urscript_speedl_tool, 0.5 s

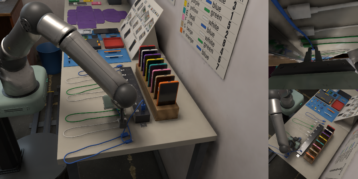R -53 604 735, -18 71 68, -96 0 -26, 11. Base. Camera 621, 2 59 81, 100 -4 0

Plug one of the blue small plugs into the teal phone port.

speedl(in_tool([-0.134, 0.006, -0.119, -0.07, 0.36, 0.05]), a=5)
rq_move(255)
set_base([0.000, 0.000, 0.000])
